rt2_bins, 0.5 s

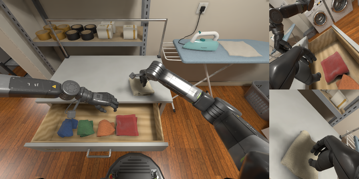R 554 -55 878, 2 0 -100, 98 21 2, 17, tips 15 31 124, 21 64 126, 4 63 125, -12 60 122, -27 62 109. L 366 136 867, 2 -17 -98, -12 98 -17, 40, tips 15 -20 124, 21 -74 125, 4 -75 125, -13 -74 122, -28 -76 109. Base. Head 0 49. Camera 88 1 1386, 63 0 -77, 0 -100 0

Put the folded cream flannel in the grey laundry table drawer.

0 123 106 160 130 118 139 209 128 127 129 128 128 128 128 128 128 128 130 128 128 131 128 134 126 133 128 128 129 149 128 128 128 128 128 128 128 128 128 128 128 128 128 128 128 128 128 128 128 128
